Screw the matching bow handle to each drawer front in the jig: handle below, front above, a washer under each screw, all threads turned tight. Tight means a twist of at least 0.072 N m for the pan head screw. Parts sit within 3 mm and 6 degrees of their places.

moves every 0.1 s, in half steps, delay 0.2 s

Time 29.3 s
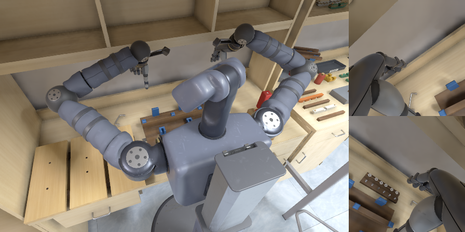C546 R555630455500600500468500595096t515488623i521606624m504606625r487607622l472604602e636617424 L467637438500600500532500405096t515512623i521394624m504394625r487393622l472396602e409611373

hold
Lm500502500
Li498500500m500519499r500511501l500502501
Li496500500m500544485r500542494l502524507
Li495500500m501555462r502563467l506554496
Lm502541456r503551448l507561468
Li498500500m502518469l505539455
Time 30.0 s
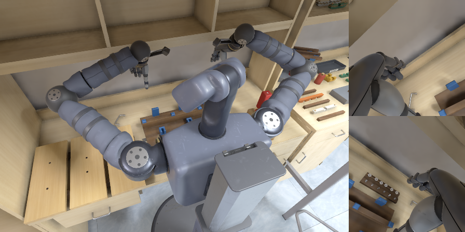C546 R555630455500600500468500595096t515488623i521606624m504606625r487607622l472604602e636617424 L467637438500600500532500405080t515512623i517394624m504439609r488437613l474423609e409611373

Lm501504487l501511465
Lm500501494l500499484
Lt500499500i500501500m500500496r500499495l500499494
L497506497500506500500t500491501i500509501m500500497
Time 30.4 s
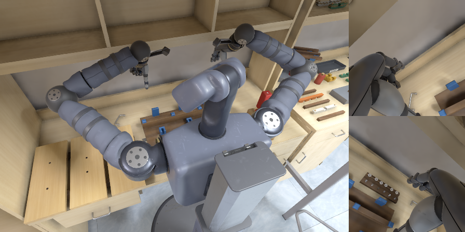C546 R555630455500600500468500595096t515488623i521606624m504606625r487607622l472604602e636617424 L467637438500600500532500405072t515512623i515395624m506456578r490461571l478462564e409611373

L490516491500518500500t500487501i500511501
L482528484500532500500t500486499i500515495
L475536480500542500500t500488493i500514489
L471542479500548500500t500487486i500514483
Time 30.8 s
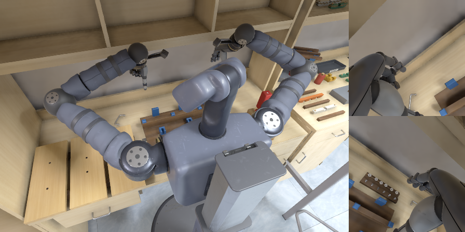C546 R556630455500600500468500595096t515488623i521606624m504606625r487607622l472604602e636617424 L465641437500600500520500402052t515499624i516408624m506456575r490460566l478461560e405615369

L469548478500552500500t501489485i501511488
L468550480501554498500t501488489i501510494
L468550482501554498500t501488495i501510499
L465552486500554500500i501505500
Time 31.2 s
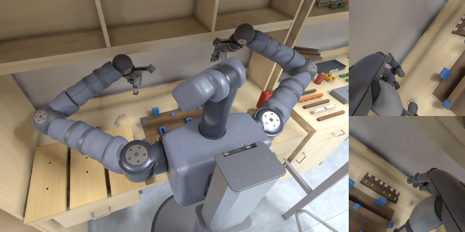C546 R555630455500600500468500595096t515488623i521606624m504606625r487607622l472604602e636617424 L459650432500600500483500401028t516484609i516425608m506456575r490460566l478461560e397625356

L463554491500554500500t501492499i501505500
L464556496500554500500t500502499i501503499m500500499r500500499l500500499e489528466
L463558498500554500500t500496497i501510495m500500497r500500497l501500498e494522477
L460558501500554500500t500499500i500502500m501500500r499500500l501500500
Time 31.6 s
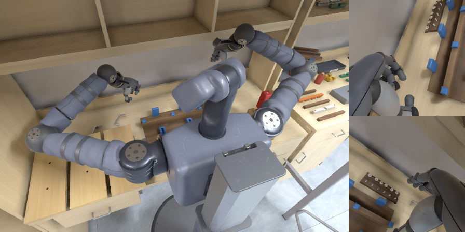C546 R555630455500600500468500595096t515488623i521606624m504606625r487607622l472604602e636617424 L451662430500600500446500416015t517474606i518432608m506456574r490460566l478461560e394633347

L458560507502554501500m500500501r500500501
L456562514502554501500t500500501i500500501r500500501
L455566518500556500500t501491497i502509496m500500498r500500498l500499498
L453568526499556502500t500499500i499499500m500500501r499500500l500499500
